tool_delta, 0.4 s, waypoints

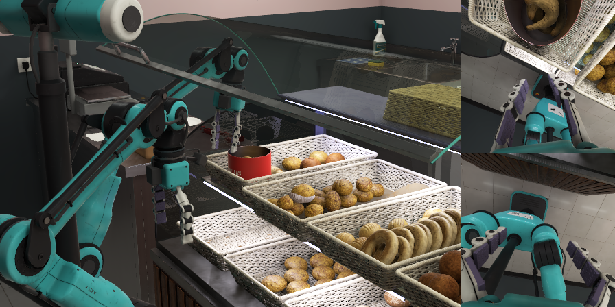R -134 569 1354, 0 100 0, 49 0 -87, 116. L -32 553 1975, -13 99 -2, 92 11 -37, 45. Camera 725, -1 28 96, 100 2 0

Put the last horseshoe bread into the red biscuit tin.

done
